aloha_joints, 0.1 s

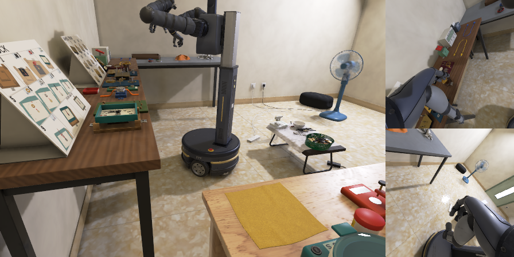R joints 118 27 -122 100 -70 106 -3, 466 -214 1013, 0 0 -100, -42 -91 0, 8, tips 17 30 106, 18 63 108, 6 43 74, -10 40 66, -22 39 60. L joints 105 52 -67 134 84 -103 78, 406 168 1153, 0 0 -100, -100 0 0, 96, tips 15 12 123, 21 -106 124, 4 -106 125, -13 -107 122, -28 -104 102. Torso joints 681. Base. Camera -663 1717 1166, 41 -82 -40, -89 -45 2
[1.840, 0.915, -1.172, 2.338, 1.471, -1.794, 1.367, 1.00, 0.015, 0.012, 0.123, 0.021, -0.106, 0.124, 0.004, -0.106, 0.125, -0.013, -0.107, 0.122, -0.028, -0.104, 0.102, 2.056, 0.479, -2.132, 1.752, -1.216, 1.846, -0.057, 0.08, 0.017, 0.030, 0.106, 0.018, 0.063, 0.108, 0.006, 0.043, 0.074, -0.010, 0.040, 0.066, -0.022, 0.039, 0.060, 0.681, 0.000, 0.000, 0.000]

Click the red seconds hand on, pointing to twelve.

[1.840, 0.913, -1.173, 2.339, 1.470, -1.795, 1.369, 1.00, 0.015, 0.012, 0.123, 0.021, -0.106, 0.124, 0.004, -0.106, 0.125, -0.013, -0.107, 0.122, -0.028, -0.104, 0.102, 2.057, 0.480, -2.132, 1.753, -1.217, 1.845, -0.056, 0.08, 0.017, 0.031, 0.107, 0.018, 0.063, 0.108, 0.006, 0.043, 0.074, -0.010, 0.040, 0.065, -0.022, 0.039, 0.059, 0.681, 0.008, 0.000, 0.112]
